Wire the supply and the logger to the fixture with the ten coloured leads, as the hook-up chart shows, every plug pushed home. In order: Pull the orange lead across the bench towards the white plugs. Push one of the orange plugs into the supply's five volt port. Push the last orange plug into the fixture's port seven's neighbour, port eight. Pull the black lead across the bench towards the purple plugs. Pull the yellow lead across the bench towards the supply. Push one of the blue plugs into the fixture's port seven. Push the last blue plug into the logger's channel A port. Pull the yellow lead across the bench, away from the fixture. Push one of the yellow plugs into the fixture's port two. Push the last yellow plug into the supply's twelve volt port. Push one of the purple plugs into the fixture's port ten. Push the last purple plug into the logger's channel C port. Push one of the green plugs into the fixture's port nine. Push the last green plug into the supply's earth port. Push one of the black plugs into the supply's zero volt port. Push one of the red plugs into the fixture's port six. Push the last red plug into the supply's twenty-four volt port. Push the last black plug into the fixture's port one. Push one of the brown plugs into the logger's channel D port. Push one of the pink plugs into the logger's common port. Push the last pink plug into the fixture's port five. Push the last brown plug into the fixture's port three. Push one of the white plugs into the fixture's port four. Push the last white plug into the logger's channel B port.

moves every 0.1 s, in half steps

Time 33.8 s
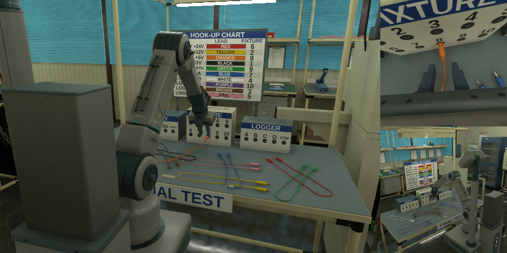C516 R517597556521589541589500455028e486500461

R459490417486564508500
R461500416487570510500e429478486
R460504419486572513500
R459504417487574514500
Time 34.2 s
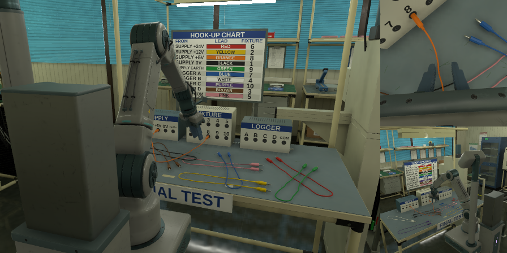C516 R509596539529593521557501418028e471494457

R459504417490574515500
R459504417493572516500
R460504419496572516500
R466516430495562515500
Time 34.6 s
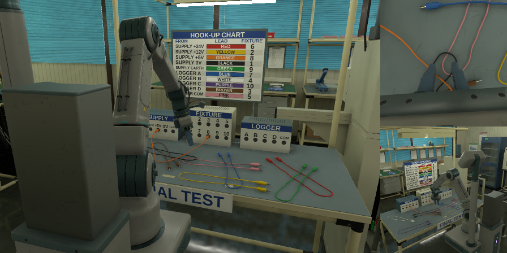C516 R501597523524597503509501400028e464491453

R475532450497544511500
R486534471499526505500
R493520488
hold
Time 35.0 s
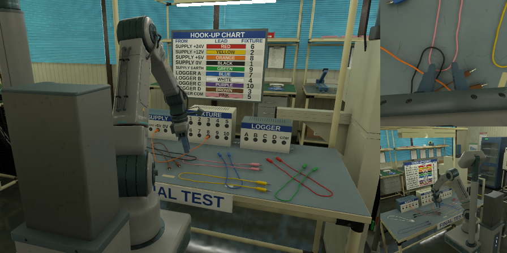C516 R498602517521598499493500400028e463491453

hold
hold
R511524498499498503488
R518548499499496503486
R518560499
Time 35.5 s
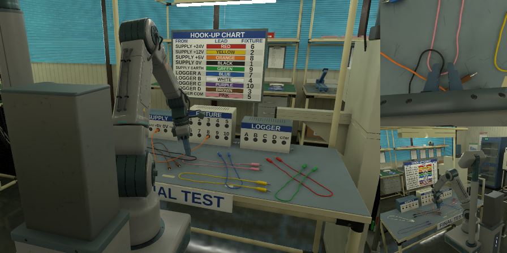C516 R500607517520598499494500400014e464493456

R507550500
R502530499
hold
hold
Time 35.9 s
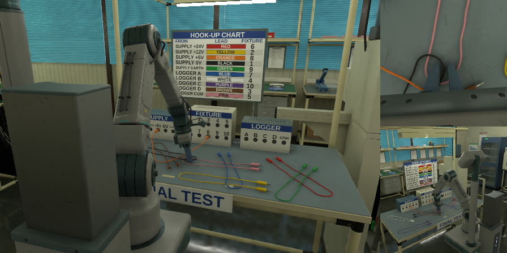C516 R501614517520598499495500400014e465495460

R500502500500500500486
hold
hold
hold
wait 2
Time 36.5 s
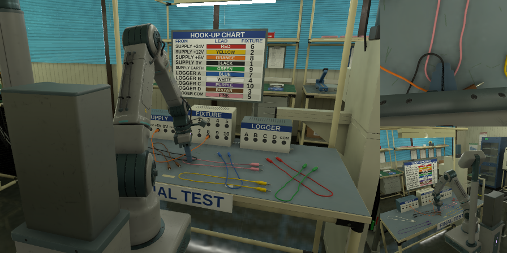C516 R501614517520598499495500400002e465495460

R501472502501500506500
R501440502501500513500
R502404499500500521500
R500388500500498523500
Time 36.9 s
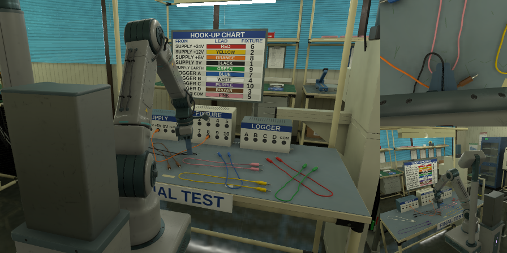C516 R501603517512599499495500400002e468491453

R499376503500496521500
R498374504502494515500
R495372507501490509500
R494370510500488504500
